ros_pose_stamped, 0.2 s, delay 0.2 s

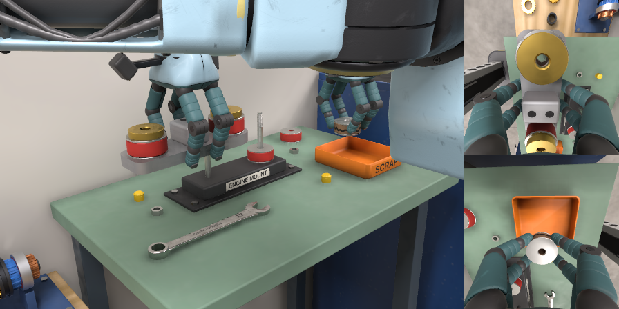R 409 -205 88, 0 0 -100, -100 2 0, 25, tips 19 -20 131, 19 21 131, -19 23 131, -19 -22 131. L 363 178 147, 0 0 -100, 100 0 0, 46, tips 18 30 130, 19 -32 131, -19 -32 131, -19 31 130. Base. Camera -119 495 346, 73 -59 -35, -64 -77 -4
right_pose: {position: {x: 0.4090, y: -0.2053, z: 0.0879}, orientation: {x: -0.701, y: 0.713, z: 0.000, w: 0.001}}
right_gripper: {position: 0.0252}
right_thumb: {thumb_x: 0.0187, thumb_y: -0.0201, thumb_z: 0.1311}
right_index: {index_x: 0.0186, index_y: 0.0213, index_z: 0.1309}
right_middle: {middle_x: -0.0186, middle_y: 0.0230, middle_z: 0.1312}
right_ring: {ring_x: -0.0186, ring_y: -0.0220, ring_z: 0.1310}
left_pose: {position: {x: 0.3632, y: 0.1781, z: 0.1474}, orientation: {x: 0.708, y: 0.706, z: 0.001, w: 0.002}}
left_gripper: {position: 0.0464}
left_thumb: {thumb_x: 0.0181, thumb_y: 0.0305, thumb_z: 0.1299}
left_index: {index_x: 0.0186, index_y: -0.0321, index_z: 0.1309}
left_middle: {middle_x: -0.0186, middle_y: -0.0320, middle_z: 0.1309}
left_ring: {ring_x: -0.0186, ring_y: 0.0306, ring_z: 0.1305}
base: {forward: 0.0000, left: 0.0000, turn_left: 0.000}

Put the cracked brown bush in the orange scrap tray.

right_pose: {position: {x: 0.4008, y: -0.2307, z: 0.0661}, orientation: {x: -0.701, y: 0.713, z: -0.002, w: -0.001}}
right_gripper: {position: 0.0105}
right_thumb: {thumb_x: 0.0179, thumb_y: -0.0078, thumb_z: 0.1275}
right_index: {index_x: 0.0196, index_y: 0.0014, index_z: 0.1239}
right_middle: {middle_x: -0.0176, middle_y: 0.0011, middle_z: 0.1232}
right_ring: {ring_x: -0.0176, ring_y: -0.0029, ring_z: 0.1240}
left_pose: {position: {x: 0.3630, y: 0.1779, z: 0.1497}, orientation: {x: 0.708, y: 0.706, z: 0.002, w: 0.002}}
left_gripper: {position: 0.0315}
left_thumb: {thumb_x: 0.0185, thumb_y: -0.0082, thumb_z: 0.1124}
left_index: {index_x: 0.0196, index_y: 0.0248, index_z: 0.0919}
left_middle: {middle_x: -0.0176, middle_y: 0.0251, middle_z: 0.0919}
left_ring: {ring_x: -0.0176, ring_y: -0.0243, ring_z: 0.0935}
base: {forward: -0.0001, left: 0.0000, turn_left: 0.000}
